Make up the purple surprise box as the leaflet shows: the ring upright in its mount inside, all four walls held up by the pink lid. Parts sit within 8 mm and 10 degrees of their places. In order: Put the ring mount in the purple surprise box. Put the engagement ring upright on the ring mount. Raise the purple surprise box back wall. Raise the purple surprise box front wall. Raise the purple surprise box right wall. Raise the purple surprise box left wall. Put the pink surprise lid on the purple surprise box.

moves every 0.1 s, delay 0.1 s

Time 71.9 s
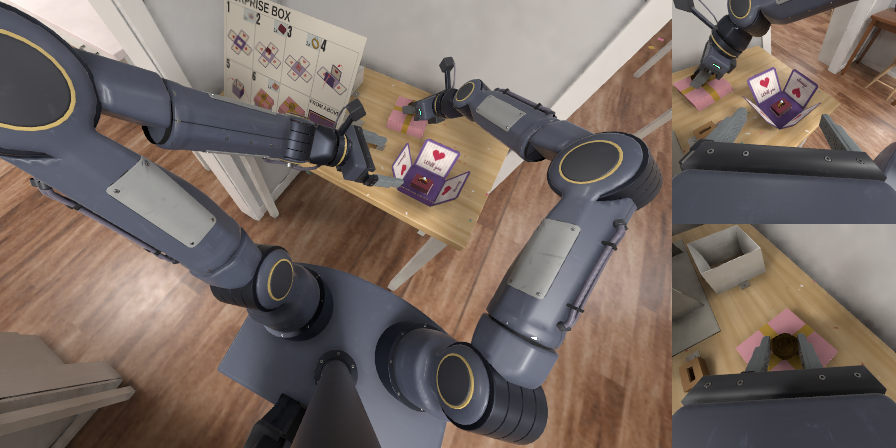C565 R553636410464564568589500547038e585569298 L528613339585550518521500402106e435530290

R501468498500501502500 L501508499
R502457493499502504500e502481487 L501511499
R506456484498502505500 L501514499500499500497
R512465469498502506500 L501517500
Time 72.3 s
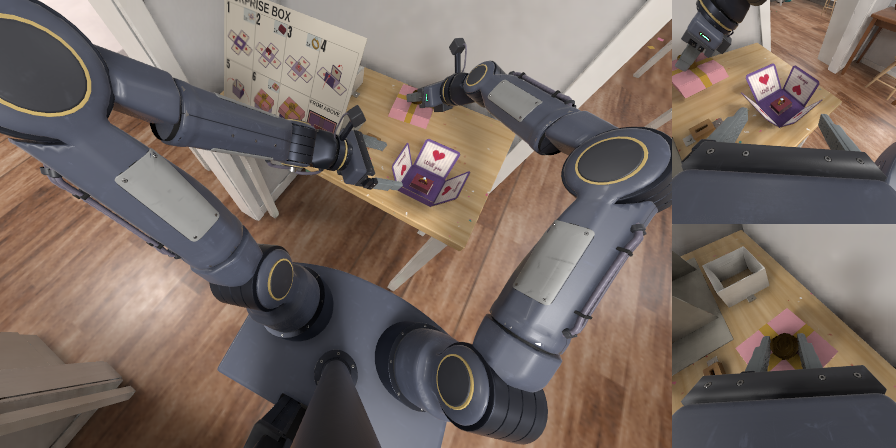C565 R553623408463564568589504545038e585564294 L528617339585550518521500402100e436531294

R516478456498502507500 L501518500500500500497
R518484451498503508500 L501519499
R518486451497503509500 L501519499500500500497
R519486450497502509500 L501519500
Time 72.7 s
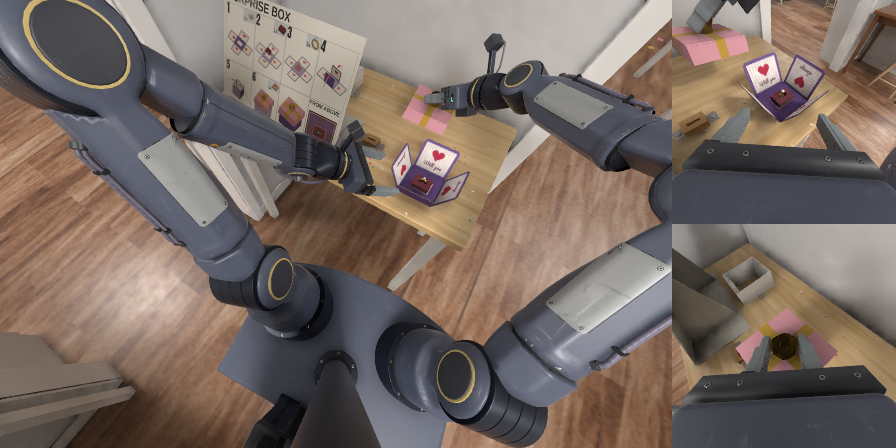C565 R560613390459561568590515540038e593553279 L528625339585550518521500402094e438533304

R519486449497502508500 L501517500
R518486450497503508500 L501513499
R517486451497503508500 L501511499
R518489452497502508500e508492454 L500509500
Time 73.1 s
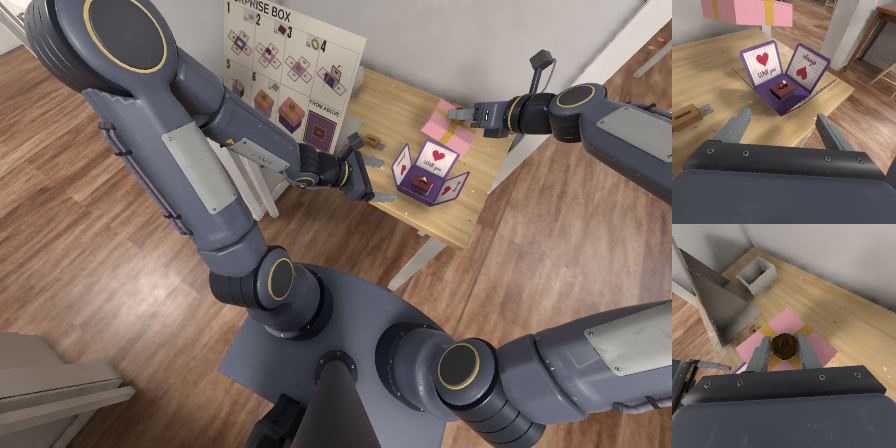C565 R569607368455559567589528535038e600546258 L529632340585550519522500402094e441536313

R515494458498502508500 L500506500
R510502472498502506500 L500504500
R504509487499501504500 L500503499
R501508496
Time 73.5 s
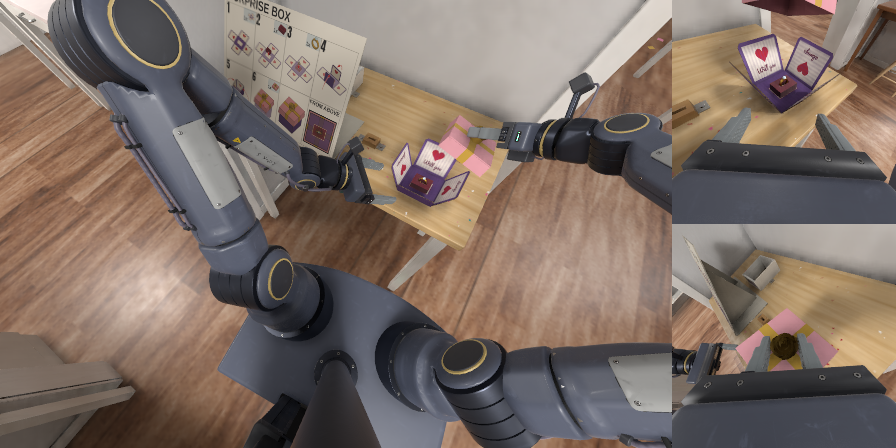C565 R574606353452556567587537531038e602542242 L529635340585550519521500402094e443538317

R500503498500500501500
hold
hold
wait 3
R500507500 L506500501
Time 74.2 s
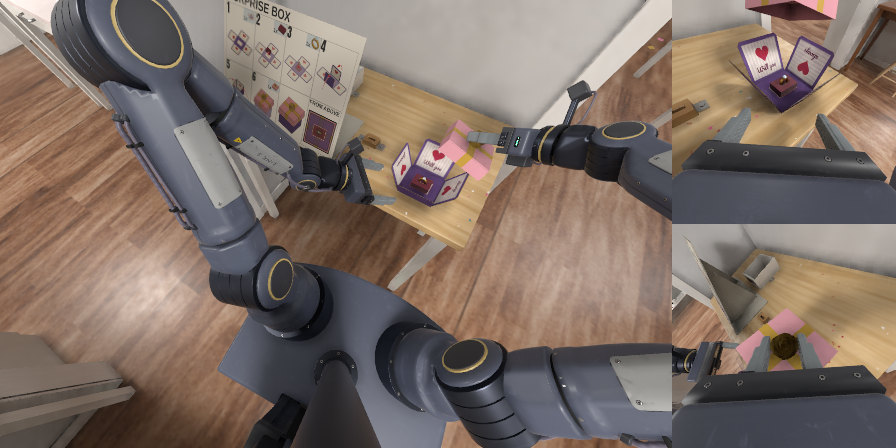C565 R574607353451556567587539531038e603543241 L529635340585550519522500402094e443538317

R499514500 L512500502500499500500
R500517500 L514500502
R499514499 L511499502
R499511499 L509499501
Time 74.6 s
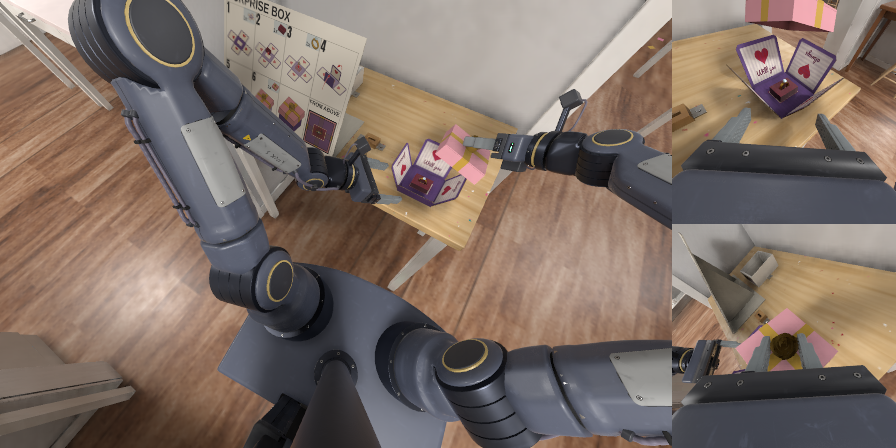C565 R574612353451556567587539531038e605546243 L533636341585550519522500403094e446538319

R498507499 L506499501500500500491
R496502498501500498500 L504498500
R492498497501500497500 L502498500500500500485
R489496497501500496500 L501497500
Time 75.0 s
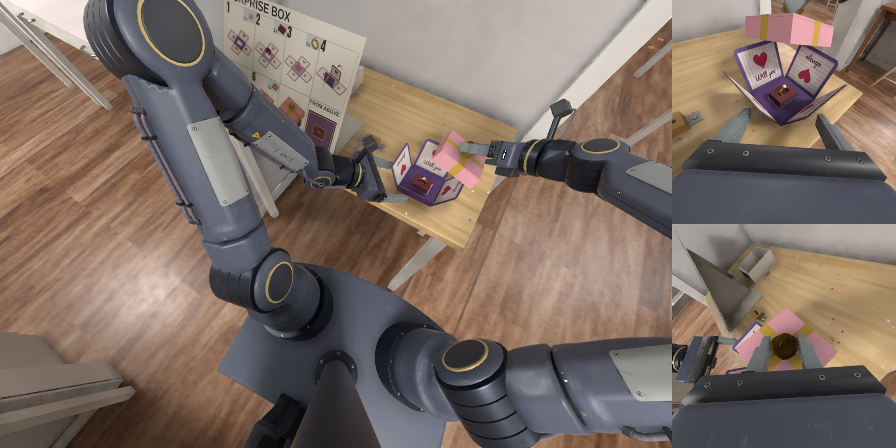C565 R573616353452556567587538531038e607547244 L536635341584550519522500403089e448539320

R487496497501500496500 L502497500501500500492
R486497496501500496500 L503497500
R485497496501500497500 L503497500500500500492
R486497496500500498500 L504497500
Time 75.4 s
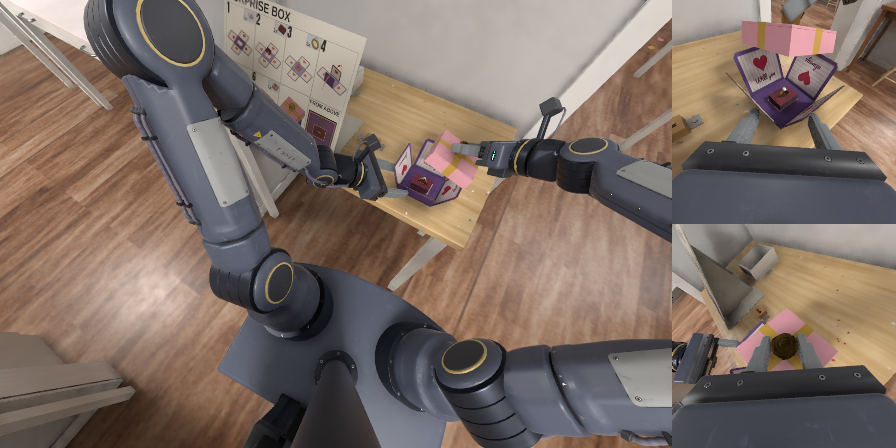C565 R568615352455558568589532532038e603544243 L537635342584550520522500403071e448538320

R489497497500500498500 L504497500500500500493
R490497497 L504498500
R491497497 L503498500500500500494
R491498498 L504498500
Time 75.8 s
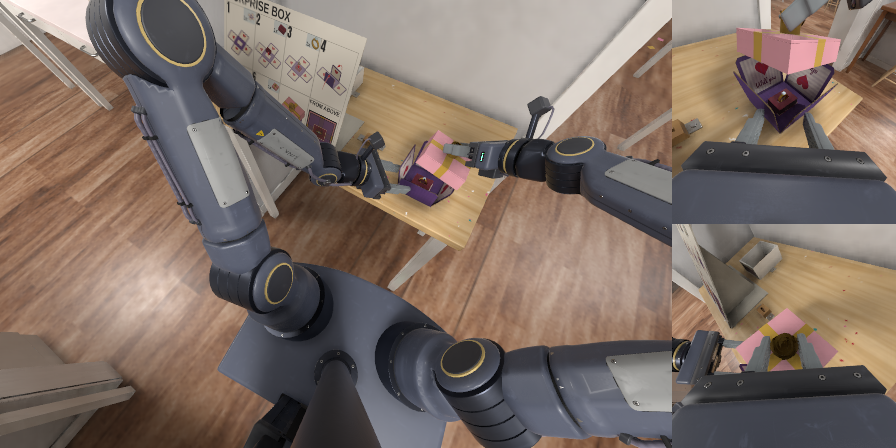C565 R564614351457559568590529532038e600541243 L539634342584550519522500403056e449538320

R491499498 L504498500500500500496
R492499497 L503499500
R493498497 L503499500
R494498498 L502499500
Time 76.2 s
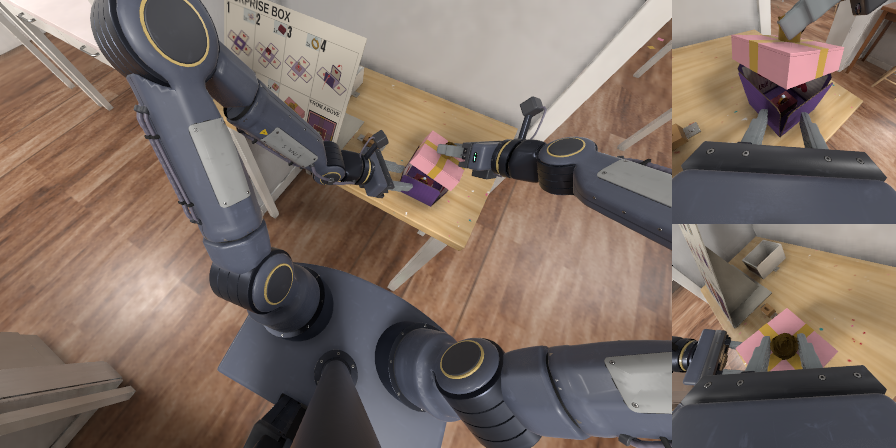C565 R560614350457559568590530532038e599541243 L541633342584550519522500403046e450538320

R495499499 L502499500
R494501498501499495500
R493504497502500490500
R493506497503500487500
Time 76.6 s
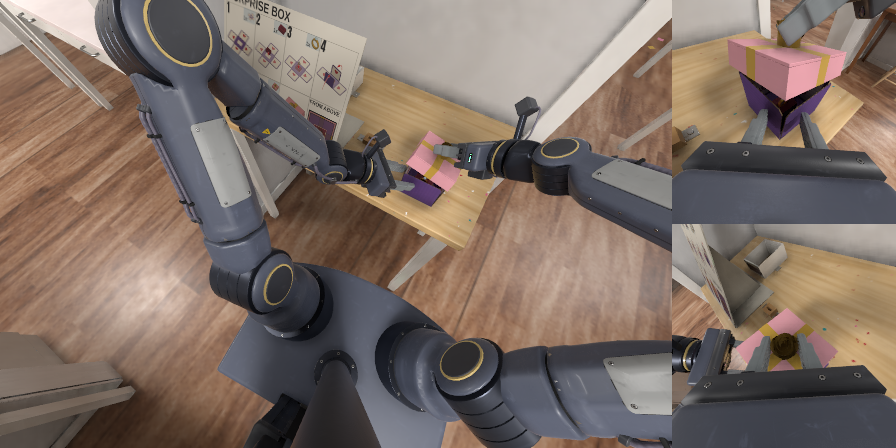C565 R557614349458560568591527533038e597539243 L542633343584550519522500403046e450538320

R494506498504500486500
R495506498503500487500
R496505498503500489500
R498502499502500493500
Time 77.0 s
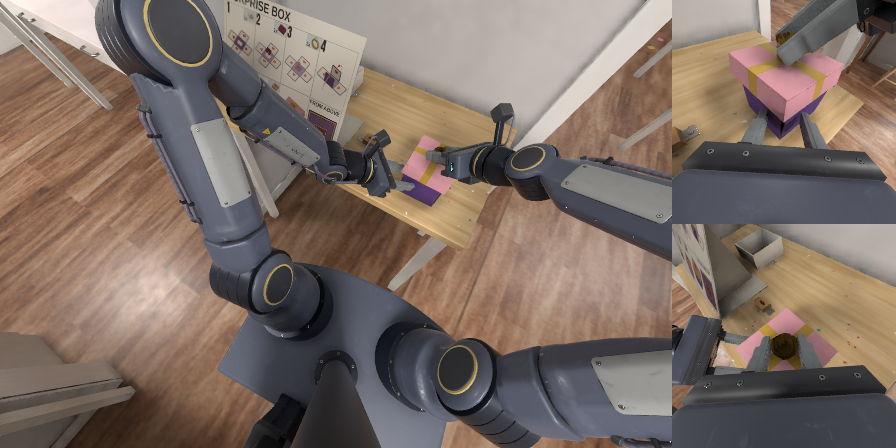C565 R555617349470564571594506533038e589535245 L542633343584550519522500403046e451538320

R499500499
hold
hold
hold
hold
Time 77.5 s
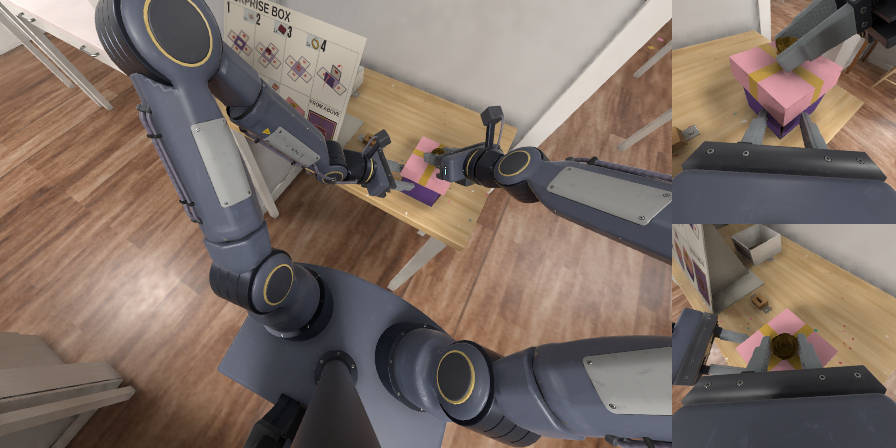C565 R554617349474564572594500533038e586533245 L542633343584550519522500403046e451538320

hold
R499499499
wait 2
L489499497
L478498494500500500540
L473489493500500499540
R499500499 L474479493500500499540
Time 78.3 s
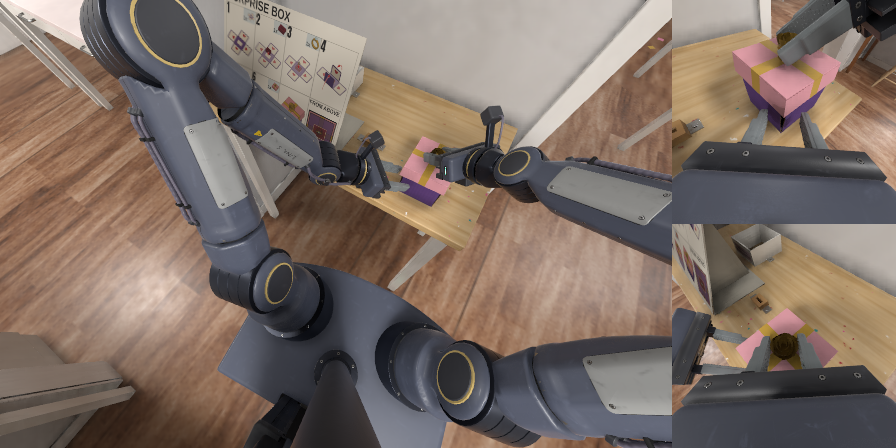C565 R554617349474564572594500533038e586533245 L539633342584550519522500403046e447538318

R499502499 L480475494500500500540
R500505499 L486474496500500501540
R501507500 L492479498500500501540
R501507500 L496486499500500500530
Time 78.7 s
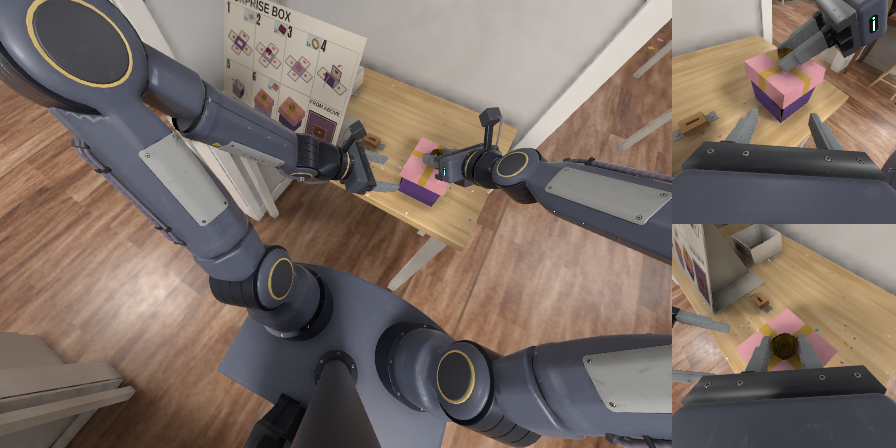C565 R554618349474564572594500534038e587534246 L529624340585550519523500403073e438532302

R501506499 L499493499
R500506499500500500532
hold
R500501499
